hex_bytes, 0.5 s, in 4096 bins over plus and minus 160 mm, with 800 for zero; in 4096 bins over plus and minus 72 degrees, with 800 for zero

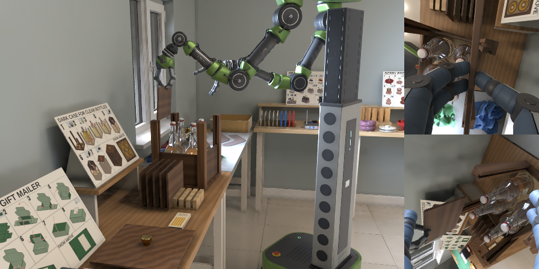R 10 166 2088, -74 64 -20, 59 76 25, 126, tips 0 -75 145, 12 74 146, -12 74 146. L -181 161 1847, -2 98 -19, -98 2 18, 1, tips 0 10 144, 12 -9 146, -12 -8 146. Base. Camera 1414, 0 21 98, 100 1 0

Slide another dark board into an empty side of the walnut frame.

8048027FE8008008000008008008008008008008008008004D993A78C8257F68C6FFF800800800800800800800800800800800800
